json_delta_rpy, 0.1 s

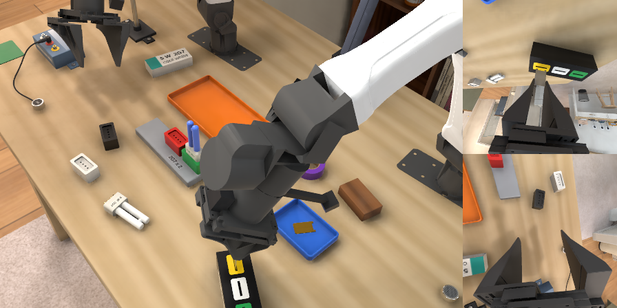R 377 -310 918, 41 30 -86, 91 -9 40, 75. L 466 157 883, 41 -28 -87, 56 83 0, 20. Camera 726 409 1473, -47 -49 -73, -72 70 0

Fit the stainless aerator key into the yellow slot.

{"left": {"position": {"x": -1.2, "y": 0.4, "z": -1.7}, "rotation": {"roll": 0.1, "pitch": 0.2, "yaw": 0.0}, "grip": 0.13}}
